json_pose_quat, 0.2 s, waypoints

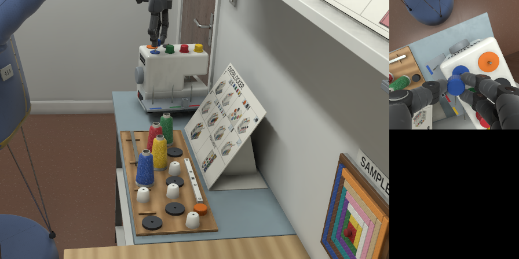R 633 197 296, 0 -1 -100, 20 98 -1, 19, tips 0 -21 176, 15 21 178, -15 20 177. Base. Camera 786 -1750 905, 1 90 -45, 100 3 8
{"arm": {"position": [0.633, 0.197, 0.296], "rotation": [0.000, -0.103, -0.995, 0.004], "gripper": 0.019, "thumb": [0.000, -0.021, 0.176], "index": [0.015, 0.021, 0.178], "middle": [-0.015, 0.020, 0.177]}, "base": [0.000, 0.000, 0.000]}

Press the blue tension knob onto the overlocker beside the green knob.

{"arm": {"position": [0.630, 0.208, 0.288], "rotation": [0.000, -0.103, -0.995, 0.000], "gripper": 0.004, "thumb": [0.000, -0.009, 0.172], "index": [0.015, 0.010, 0.174], "middle": [-0.015, 0.011, 0.175]}}
